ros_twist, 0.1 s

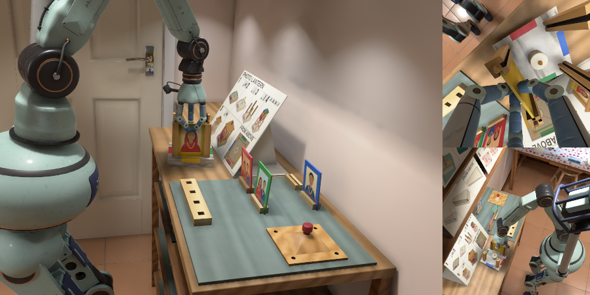R 367 151 130, 2 2 -100, 93 36 2, 2, tips 0 -10 143, 10 5 144, -6 1 143. Base. Camera 127 -1054 533, 26 90 -35, 97 -25 6

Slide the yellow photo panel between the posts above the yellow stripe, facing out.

twist: {linear: {x: 0.000, y: 0.000, z: 0.000}, angular: {x: 0.00, y: 0.00, z: 0.00}}
gripper: {position: 0.005}
thumb: {thumb_x: 0.000, thumb_y: 0.000, thumb_z: 0.000}
index: {index_x: 0.016, index_y: 0.006, index_z: 0.000}
middle: {middle_x: -0.018, middle_y: 0.007, middle_z: 0.001}
cmd_vel: {linear: {x: 0.000, y: 0.000}, angular: {z: 0.00}}
